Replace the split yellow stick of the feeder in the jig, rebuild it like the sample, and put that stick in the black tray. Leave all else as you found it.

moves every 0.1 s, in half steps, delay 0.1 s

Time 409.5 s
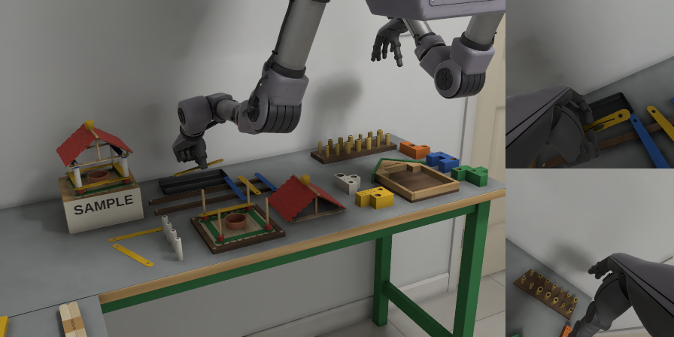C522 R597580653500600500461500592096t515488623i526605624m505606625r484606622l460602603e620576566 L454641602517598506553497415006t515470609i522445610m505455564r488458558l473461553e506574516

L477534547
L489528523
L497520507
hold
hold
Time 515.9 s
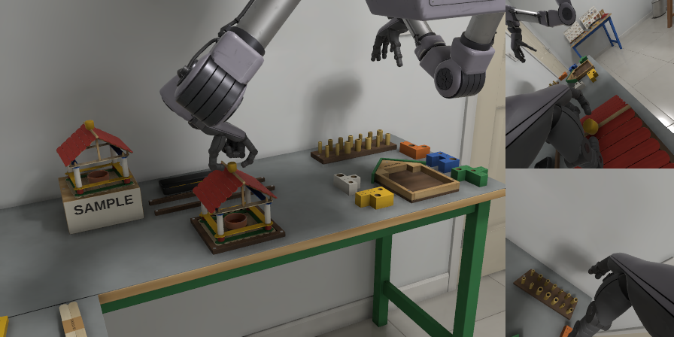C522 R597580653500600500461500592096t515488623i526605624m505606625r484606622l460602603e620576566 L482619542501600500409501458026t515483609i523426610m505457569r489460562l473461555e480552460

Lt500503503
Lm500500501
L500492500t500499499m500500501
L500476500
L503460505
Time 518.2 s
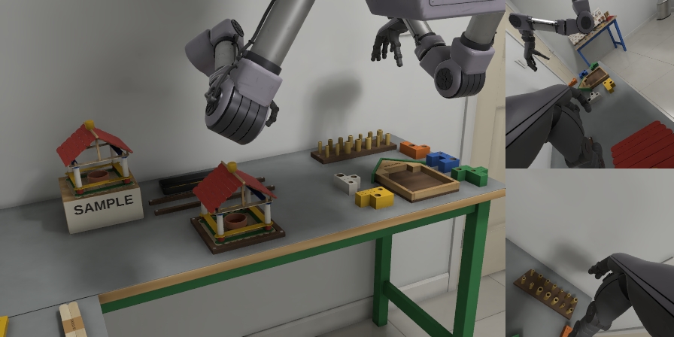C522 R597580653500600500461500592096t515488623i526605624m505606625r484606622l460602603e620576566 L496599560501600500409501458036t515488614i524419615m505456574r489460566l473462559e490566476

done
